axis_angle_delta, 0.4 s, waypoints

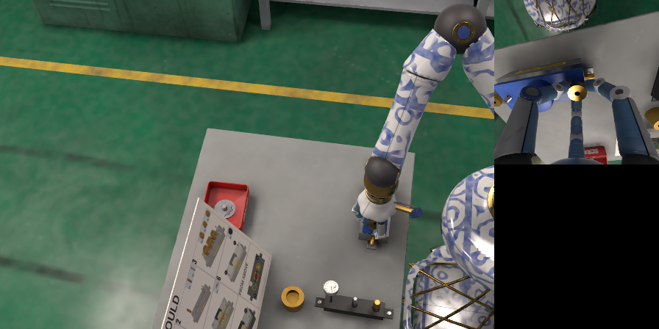R 381 46 70, 0 0 -100, 66 75 0, 23, tips 0 -20 146, 19 10 147, -15 9 146. Base. Camera 417 793 1558, 17 -50 -85, -98 -19 -9

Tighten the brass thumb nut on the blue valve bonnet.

position: -0.2 -0.2 0.0; rotation: -0.01 0.00 -1.00 50.7; gripper: 0.8; thumb: 0.0 0.7 -0.2; index: -1.4 -0.4 -0.5; middle: 0.9 -0.6 -0.4
base: 0.0 0.0 0.0
